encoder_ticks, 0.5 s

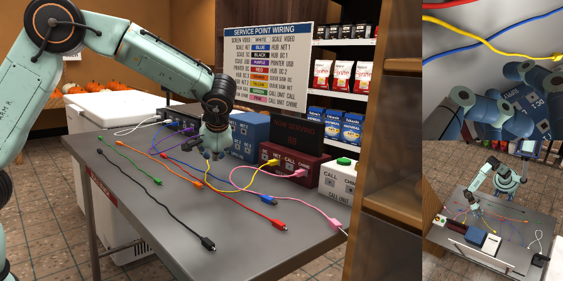R joints 22 12 94 47 62 -103, 548 -51 849, 32 49 -81, 43 68 59, 31, tips 0 28 102, 18 10 147, -19 11 147. Torso joints 30. Base. Camera 31 -738 1153, 57 77 -28, 81 -59 1
2303,2190,3121,2587,2752,877,31,0,28,102,18,10,147,-19,11,147,30,0,0,2048

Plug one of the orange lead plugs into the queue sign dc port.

2286,2084,3254,2610,2579,1057,31,0,28,102,18,11,147,-19,11,147,30,0,0,2048
